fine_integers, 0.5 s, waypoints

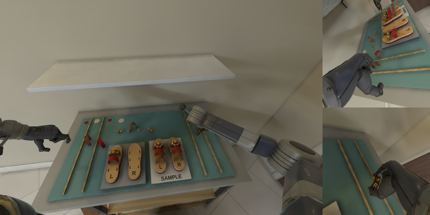R 562 -195 90, 0 0 -100, 69 -72 0, 30, tips 15 17 124, 15 79 125, 7 45 63, -10 42 56, -22 42 51. L 398 499 139, 0 0 -100, -57 82 0, 41, tips 15 -9 116, 15 -85 117, 6 -43 74, -10 -40 66, -21 -39 60. Base. Camera 116 6 669, 73 4 -68, 5 -100 0
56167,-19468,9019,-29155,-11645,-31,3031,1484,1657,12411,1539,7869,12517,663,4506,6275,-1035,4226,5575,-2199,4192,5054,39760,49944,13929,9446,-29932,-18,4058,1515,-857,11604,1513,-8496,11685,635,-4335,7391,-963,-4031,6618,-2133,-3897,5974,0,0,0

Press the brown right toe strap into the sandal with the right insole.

53160,-11508,12981,-24640,-19446,59,1491,1596,3602,12023,1710,5975,12150,665,4512,6272,-1059,4248,5562,-2140,4146,5075,39764,49960,13938,9447,-29936,-26,4119,1508,-850,11602,1510,-8490,11689,636,-4335,7402,-969,-3997,6575,-2072,-3910,5914,-4,7,2
